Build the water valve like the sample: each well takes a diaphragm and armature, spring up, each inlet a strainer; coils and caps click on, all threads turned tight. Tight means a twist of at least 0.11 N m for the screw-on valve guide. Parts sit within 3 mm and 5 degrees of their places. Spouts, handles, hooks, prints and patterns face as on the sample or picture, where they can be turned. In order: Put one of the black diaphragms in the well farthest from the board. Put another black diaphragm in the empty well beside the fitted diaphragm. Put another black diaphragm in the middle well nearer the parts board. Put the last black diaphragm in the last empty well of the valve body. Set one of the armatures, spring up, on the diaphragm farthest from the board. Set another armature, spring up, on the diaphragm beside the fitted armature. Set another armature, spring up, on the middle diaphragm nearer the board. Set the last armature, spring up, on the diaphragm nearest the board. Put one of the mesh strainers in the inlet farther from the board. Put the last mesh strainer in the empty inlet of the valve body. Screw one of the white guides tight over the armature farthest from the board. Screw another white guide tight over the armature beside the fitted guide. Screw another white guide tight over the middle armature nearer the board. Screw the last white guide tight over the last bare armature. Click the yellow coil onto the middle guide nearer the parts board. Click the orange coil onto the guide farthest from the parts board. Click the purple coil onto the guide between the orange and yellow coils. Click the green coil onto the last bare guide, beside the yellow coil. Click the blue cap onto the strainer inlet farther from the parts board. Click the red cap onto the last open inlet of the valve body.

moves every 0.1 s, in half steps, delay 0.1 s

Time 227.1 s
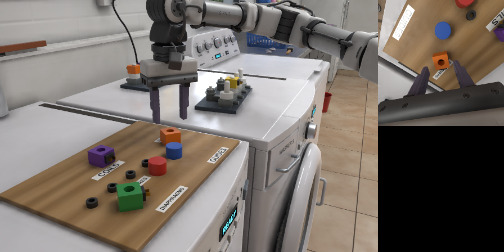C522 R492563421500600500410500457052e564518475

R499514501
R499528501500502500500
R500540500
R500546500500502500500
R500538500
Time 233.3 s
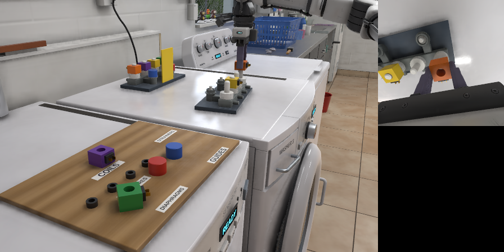C522 R544556533500600500533500595035e619513485

R500512500
R500512500
R500512500
R500510500
R501510499
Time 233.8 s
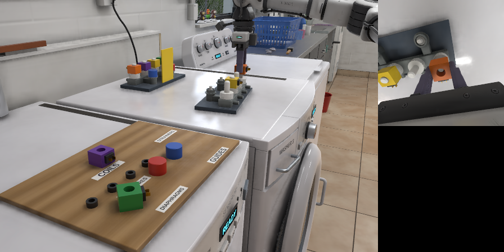C522 R544559533500600500533500595035e620514485

R501510499
R500512500
R500510500
hold
R500502500
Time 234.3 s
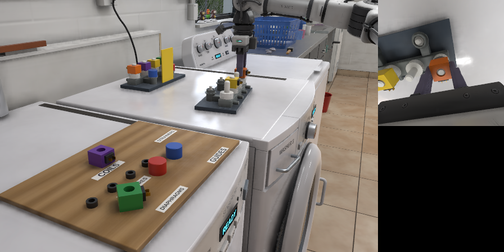C522 R544563532500600500533500595035e620516485

hold
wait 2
R500506500
R500510500
R500512500
R500518500499500499500
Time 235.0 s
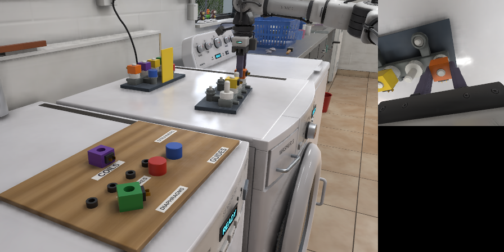C522 R544563533500600500533500595035e620516485

R500522500
R500528500
R500532500
R500538500
R500540497
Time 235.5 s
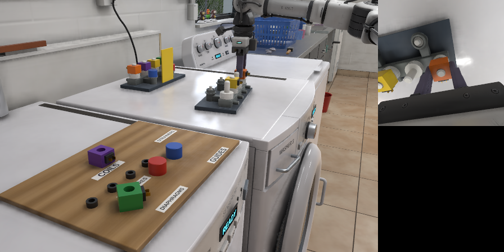C522 R544564533499600500533500595035e620516485

R500546497
R497504503500500500500
R499502501499500499500
hold
hold
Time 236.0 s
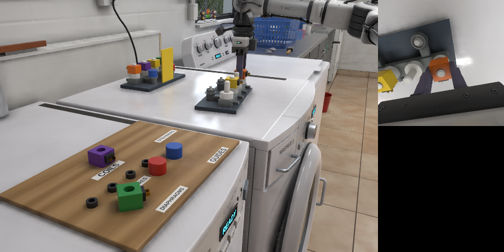C522 R544564533500600500533500595035e621516485

hold
hold
R500498497499500499500
hold
R500496497
hold
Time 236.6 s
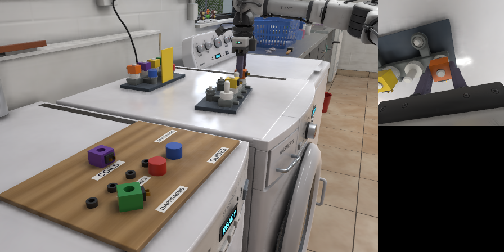C522 R544564533500600500533500595035e621516485

hold
R500498500500500500500
hold
hold
hold
R500500500
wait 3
R500500500500500500510
R500500500500500500509
hold
hold
R500496500
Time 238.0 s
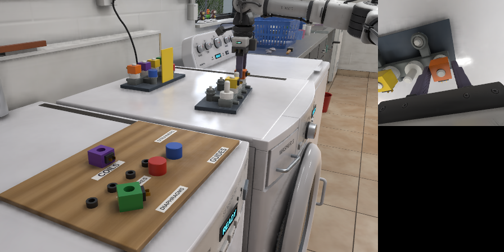C522 R544564533500600500533500595044e621516485

R500480500499500499500
R500464497
R496454493
R489454483500502500508
R473462460500504500500
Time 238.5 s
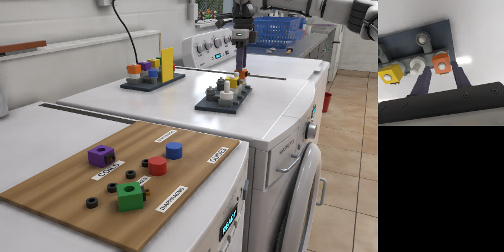C522 R543556532500600500533500595044e619513485

R461472435
R449480416500504500500
R442488406
R438494402500504500500
R438498402
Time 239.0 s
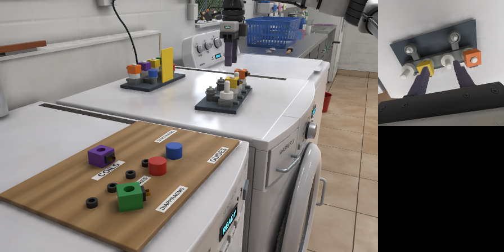C522 R531550513500600500536500593052e617508484

R438500402500504500500
R438500402
R438500402499504501500
R439500401
R439500401500504500500
